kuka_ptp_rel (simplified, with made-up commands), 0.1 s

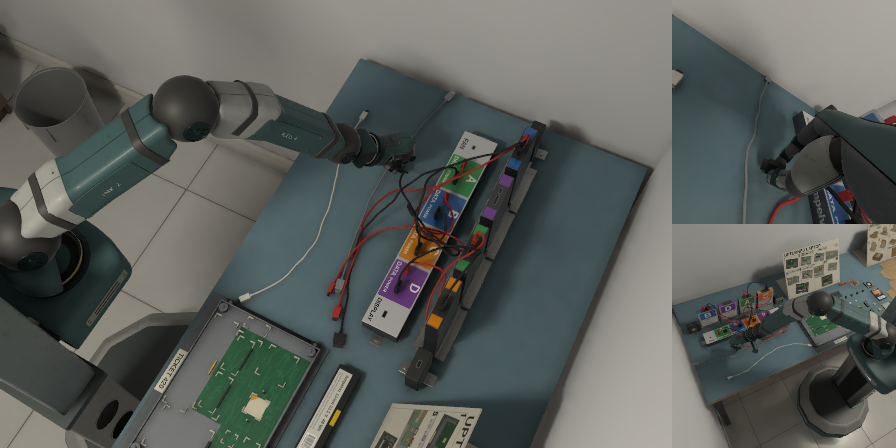R joints 35 61 84 -6 -6, 620 -381 33, 3 -10 -99, 86 -50 7, 0, tips 16 36 124, 16 55 125, 6 45 64. Torso joints 686. Base. Camera -116 -764 1431, 35 28 -89, 49 -87 -7

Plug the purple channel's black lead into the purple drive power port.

PTP_REL {A1 -0.21, A2 0.16, A3 -0.94, A4 1.72, A5 -3.82}
